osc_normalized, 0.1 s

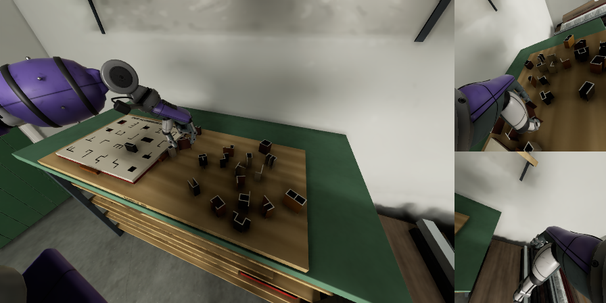R 369 -340 365, 0 0 -100, 97 -26 0, 96, tips 15 -12 123, 21 106 124, 4 106 125, -13 107 122. L 467 340 103, 0 -1 -100, -73 68 0, 22, tips 15 -21 124, 15 -72 125, 6 -44 66, -10 -42 59. Base. Head 27 40. Camera 184 39 392, 68 35 -64, 45 -89 0

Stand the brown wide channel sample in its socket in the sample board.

[0.000, 0.000, 0.000, 0.000, 0.000, 0.000, -1.00, 0.000, 0.000, 0.000, 0.000, 0.000, 0.000, 0.000, 0.000, 0.000, 0.000, 0.000, 0.000, 0.006, 0.003, 0.006, -0.001, -0.001, 0.015, 0.85, 0.000, 0.000, 0.000, 0.000, 0.000, 0.000, 0.000, 0.000, 0.000, 0.000, 0.000, 0.000, 0.000, 0.000, 0.000, 0.000, 0.000]
